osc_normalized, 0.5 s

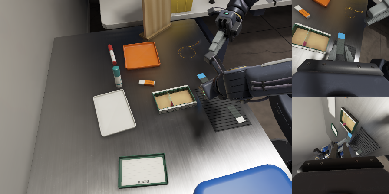R 402 -238 160, 60 64 -49, -44 -25 -86, 16. L 430 -149 87, -1 -69 -72, -93 -26 26, 24. Camera 675 341 627, -4 -65 -76, -99 11 -4

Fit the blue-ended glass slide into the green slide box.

[0.129, 0.133, -0.202, -0.001, -0.011, 0.000, 0.70, 0.063, -0.030, 0.101, -0.096, 0.326, 0.312, 0.61]
